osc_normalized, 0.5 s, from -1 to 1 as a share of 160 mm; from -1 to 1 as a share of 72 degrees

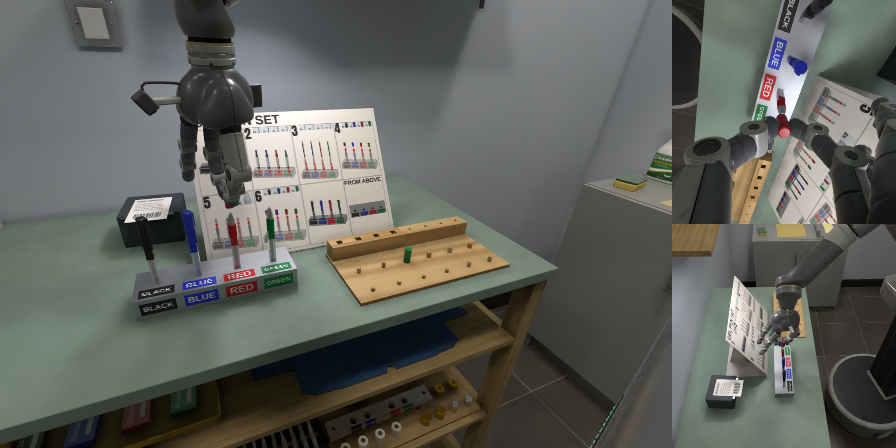R 664 19 190, 6 -1 -100, 100 -1 6, 6, tips 0 -16 175, 30 99 175, 0 13 179, -30 95 176. Camera 169 194 389, 69 -56 -46, -62 -79 3

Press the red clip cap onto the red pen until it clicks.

[0.004, 0.003, -0.062, 0.004, -0.009, -0.001, 1.00, 0.000, 0.000, 0.000, 0.000, 0.000, 0.000, 0.000, -0.007, -0.008, 0.000, 0.000, 0.000]
